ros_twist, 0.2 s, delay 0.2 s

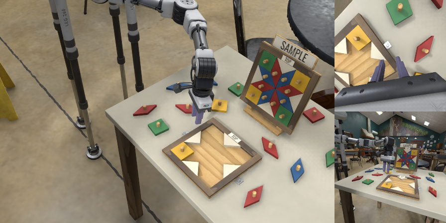R 841 129 877, -1 -11 -99, -99 15 -1, 30. Base. Camera 1708 -365 1921, -64 28 -71, 42 91 -2

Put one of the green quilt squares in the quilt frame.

twist: {linear: {x: -0.141, y: 0.178, z: 0.003}, angular: {x: -0.18, y: -0.02, z: 0.69}}
gripper: {position: 0.030}
cmd_vel: {linear: {x: 0.000, y: 0.000}, angular: {z: 0.00}}
